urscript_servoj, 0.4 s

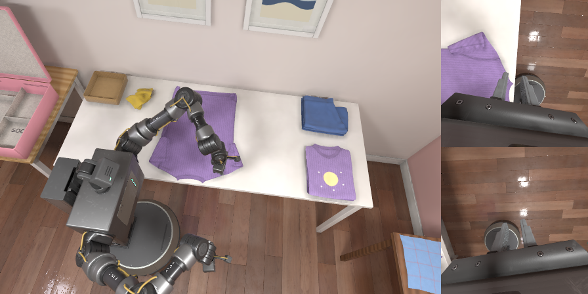R joints 128 25 -117 103 -71 23 -26, 547 -206 1021, 14 0 -99, 19 -98 3, 26. L joints 128 29 -118 105 -72 22 -26, 541 234 1020, 14 0 -99, -16 -99 -3, 26. Torso joints 644. Base. Camera 554 -362 2344, -3 48 -88, 99 13 4
servoj([2.2286, 0.4374, -2.0376, 1.7903, -1.2424, 0.4035, -0.4545]) # right
rq_move(195) # right
servoj([2.2411, 0.5033, -2.0537, 1.8270, -1.2556, 0.3927, -0.4569]) # left
rq_move(194) # left
set_torso([0.644])
set_base([0.000, 0.000, 0.0000])

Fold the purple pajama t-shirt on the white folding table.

servoj([2.2250, 0.4311, -2.0388, 1.7803, -1.2423, 0.4068, -0.4582]) # right
servoj([2.2377, 0.5026, -2.0562, 1.8211, -1.2550, 0.3935, -0.4624]) # left
set_base([0.000, 0.000, 0.0976])
